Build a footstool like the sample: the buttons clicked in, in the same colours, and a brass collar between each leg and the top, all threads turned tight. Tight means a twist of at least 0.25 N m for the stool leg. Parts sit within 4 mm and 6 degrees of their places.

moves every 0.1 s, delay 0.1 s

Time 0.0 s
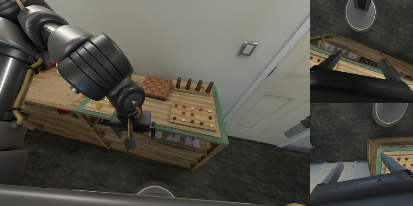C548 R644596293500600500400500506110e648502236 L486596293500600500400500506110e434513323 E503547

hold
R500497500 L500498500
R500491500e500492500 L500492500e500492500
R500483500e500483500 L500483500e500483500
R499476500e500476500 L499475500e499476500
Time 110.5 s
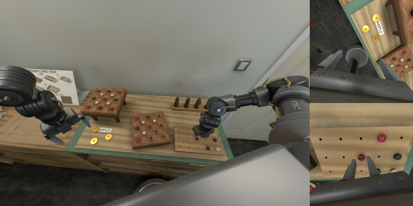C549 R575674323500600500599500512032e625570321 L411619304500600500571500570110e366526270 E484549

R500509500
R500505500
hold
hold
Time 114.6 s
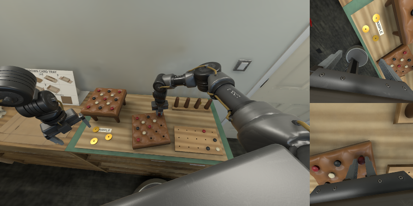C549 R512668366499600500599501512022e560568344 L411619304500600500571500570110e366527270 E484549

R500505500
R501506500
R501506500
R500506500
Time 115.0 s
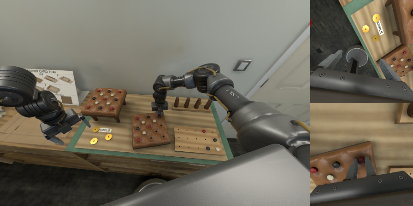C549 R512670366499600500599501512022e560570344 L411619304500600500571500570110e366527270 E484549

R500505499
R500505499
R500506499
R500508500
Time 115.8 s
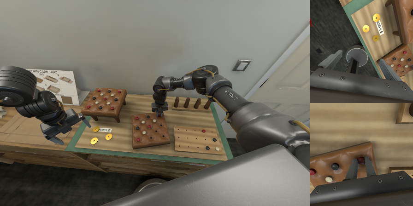C549 R511672367499600501599500512022e559572345 L411619304500600500571500570110e366527272 E484549

R500500500
hold
hold
hold
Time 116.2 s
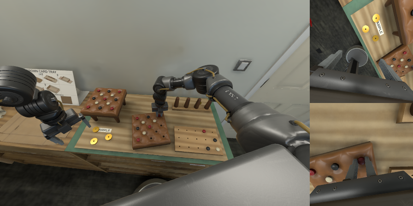C549 R512672366500600500599500512022e559571344 L411619304500600500571500570110e366527270 E484549

hold
R500500499500500500510
hold
hold
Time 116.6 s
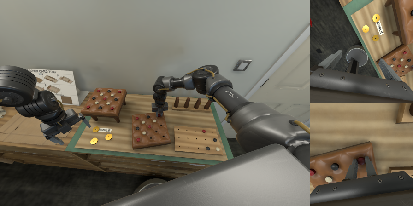C549 R512672366500600500599500512031e559571344 L411619304500600500571500570110e366527270 E484549

hold
R500495497
R505483494
R516478488
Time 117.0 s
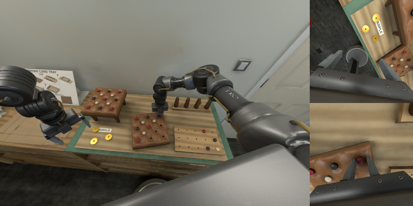C549 R513669365500600500599500512032e562569344 L412619304500600500571500570110e367527270 E484549

R531486477
R542498468
R547502465
R545502466
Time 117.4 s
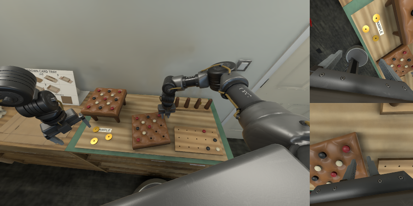C549 R527666355499600501599501512032e579567343 L411619304500600500571500570110e366527270 E484549

R546503465
R544503465e543498488
R545503464e542497486
R545502465e544498483
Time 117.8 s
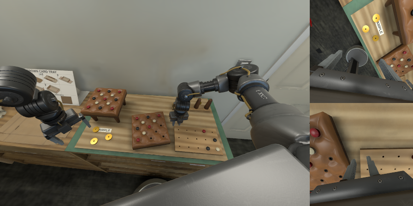C549 R545667340500600501599500512032e598567338 L411620304500600500571500570110e366527270 E484549

R546503465e545502479
R547502465
R546502465
R545502465
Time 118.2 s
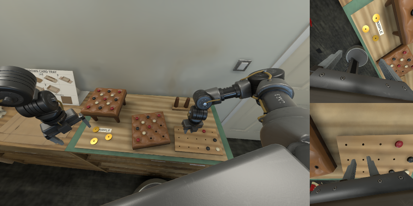C549 R563668327499600500599501512032e616567329 L411619304500600500571500570110e366527270 E484549

R545503465
R543502467
R540502469
R534502474
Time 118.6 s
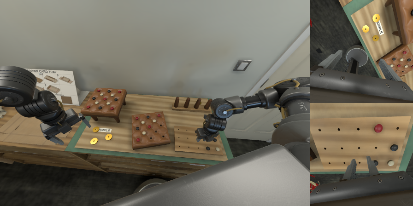C549 R580669313499600500599501512032e633567314 L411619304500600500571500570110e366527270 E484549

R526502480
R517501486
R509500493
R504500498
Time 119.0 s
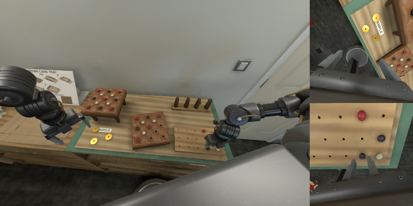C549 R588669307499600500599501512032e641566305 L411619304500600500571500570110e366527271 E484549

hold
hold
hold
R500507499
R499514499500500499500
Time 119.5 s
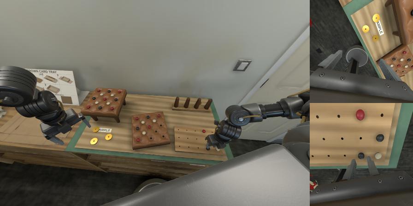C549 R589669307499600500599501512032e641566305 L411619304500600500571500570110e366527270 E484549

R500518499
R500516501
R500512500
R500509499e497502504
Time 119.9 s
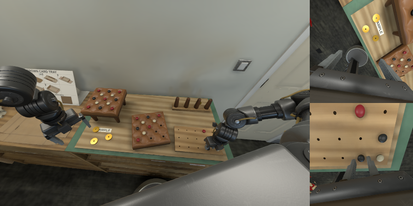C549 R589676307500600500599500512032e639570306 L411619304500600500571500570110e366527270 E484549

R500505499
hold
hold
R500500500500500500468
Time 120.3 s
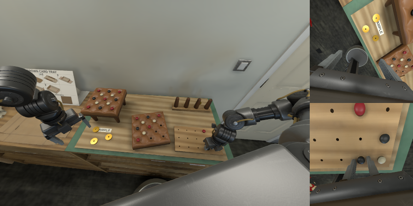C549 R589678307500600500599500512032e639570308 L411619304500600500571500570110e366527270 E484549

R500500500
hold
hold
hold
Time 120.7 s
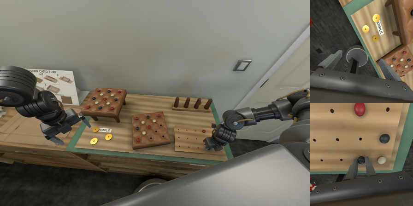C549 R589678307500600500599500512022e638570307 L411619304500600500571500570110e366527270 E484549

hold
R497484500
R491471501
R473472504
R456485507
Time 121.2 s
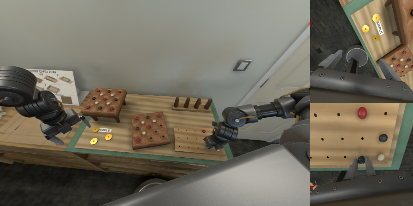C549 R584670307500600500599500512022e637567310 L411619304500600500571500570110e366527271 E484549

R444492510
R442494510e439508551
R442494509e435505546
R443494508e434502540
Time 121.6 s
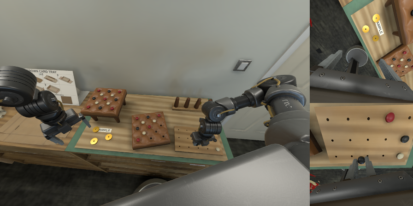C549 R563667311500600500599500512022e614571329 L412620303500600500571500570110e367527270 E484549

R443494508e433501533
R443494508e436498527
R443494509e439497521
R442494509e439496516
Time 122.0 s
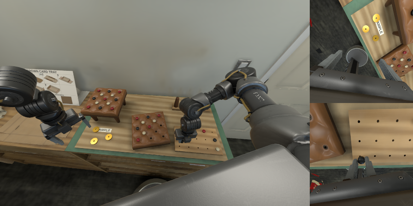C549 R539665315500600500599500512022e588570341 L411619304500600500571500570110e366527271 E484549

R443494509
R444494508
R444494508500500501500e447492504
R445494508e446485502
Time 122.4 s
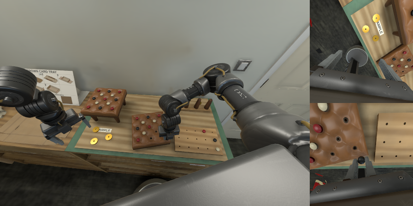C549 R517663318501600500599500512022e565568344 L411619304500600500571500570110e366527270 E484549

R448494508e449484499
R455496507
R468504505
R482512503
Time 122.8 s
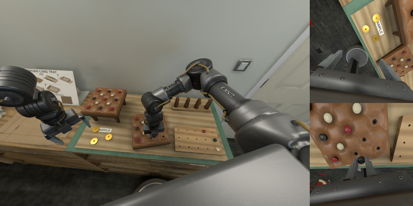C549 R499662321500600500599500512022e548565343 L412620304500600500571500570110e367527270 E484549

R494512501
R500506501
R501502500
hold
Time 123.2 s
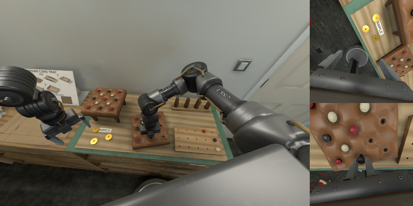C549 R497665321500600500599500512022e546567343 L411619304500600500571500570110e366527270 E484549

hold
R500500500
hold
hold
R501501500
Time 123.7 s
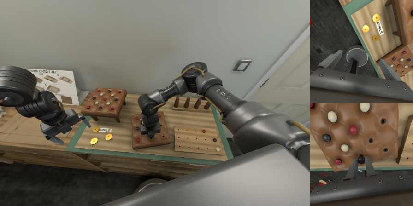C549 R497665321500600500599500512022e546568343 L411620304500600500571500570110e366527270 E484549

R500503500
R499505500
R499505500
R500505500
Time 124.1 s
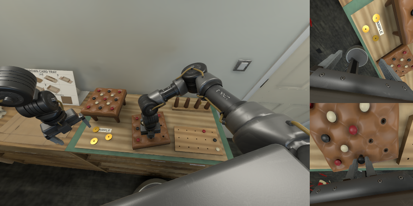C549 R497666321500600500599500512022e546569342 L411619304500600500571500570110e366527270 E484549

R500506500
R500506500
R500505500
R500505500
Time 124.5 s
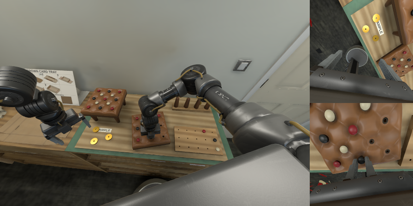C549 R497669321500600500599500512022e546571342 L411619304500600500571500570110e366527270 E484549

R500505500
R501506499
R501506500
R501506500
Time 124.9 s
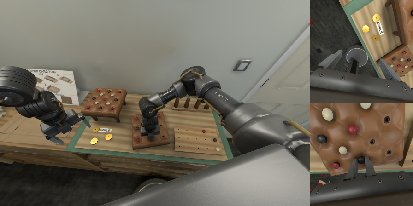C549 R497671321500600500599500512022e546572342 L411620304500600500571500570110e366527270 E484549

R500505500
R500507500
R500509500
R500511500
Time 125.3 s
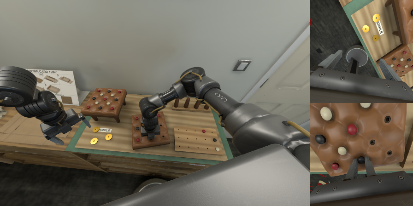C549 R497672322500600500599500512022e546573342 L411619304500600500571500570110e366527271 E484549

R500501501
R500500500
hold
hold
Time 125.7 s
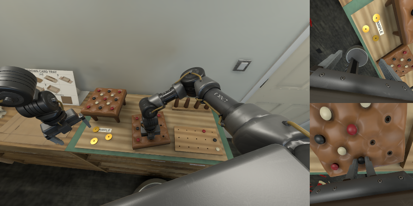C549 R497672321500600500599500512022e546573341 L411620304500600500571500570110e366527270 E484549

hold
hold
R500499500500500500510
hold
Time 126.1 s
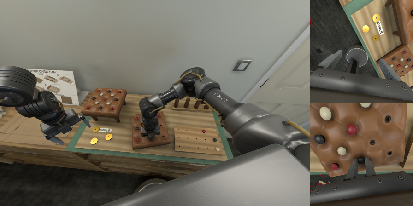C549 R497672321500600500599500512022e546573342 L411619304500600500571500570110e366527270 E484549

hold
hold
hold
R505492499
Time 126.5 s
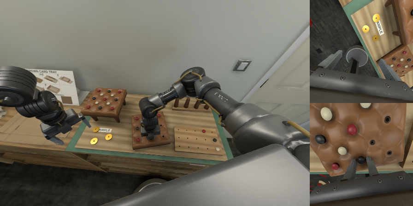C549 R497671322500600500599500512030e546572342 L411619304500600500571500570110e366527271 E484549

R511480498
R527480496
R543491493
R555501492
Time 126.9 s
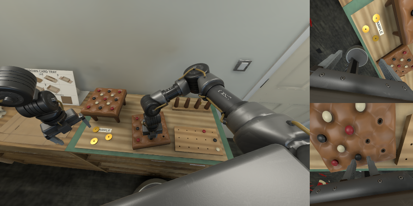C549 R504665320500600500599500512032e555569344 L412620304500600500571500570110e367527270 E484549

R557502492
R557502492e552499499
R556503491e552498496
R556502491
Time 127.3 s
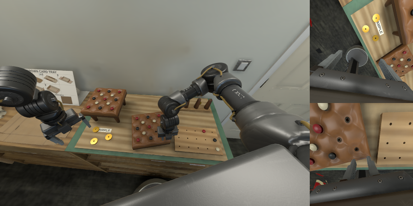C549 R526666317500600500599500512032e576569343 L411620304500600500571500570110e366527270 E484549

R556502491
R557502491
R557503492
R558502492
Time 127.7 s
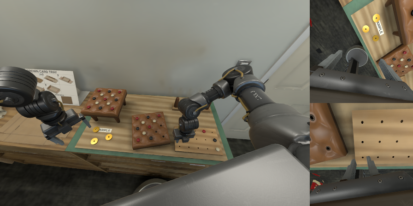C549 R549667314500600500599500512032e601569337 L411620304500600500571500570110e366527270 E484549

R556502492
R555502492e561492462
R557502491
R555502492e559494447
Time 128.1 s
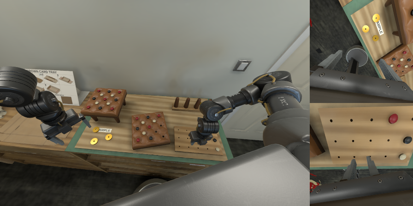C549 R571668310500600500599500512032e626566322 L411620304500600500571500570110e366527270 E484549

R556502491e557493441
R553502492
R548501493
R538501495
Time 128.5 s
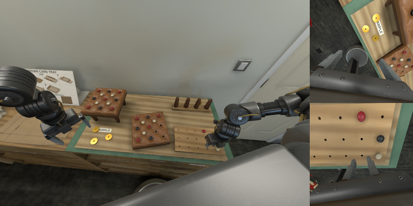C549 R593669307500600500599500512032e645563299 L411619304500600500571500570110e366527270 E484549

R528501497
R517501498
R508500499
R502500499
